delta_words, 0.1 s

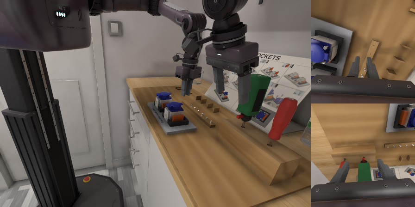R 196 125 367, 33 94 10, -30 0 95, 70. L 149 238 664, -1 100 -2, 86 2 51, 17. Base. Camera 317, 2 41 91, 100 -5 0

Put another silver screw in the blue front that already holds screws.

R near 1 L right 19 down 17 near 10 tipaway 1 ccw 13 B500500500
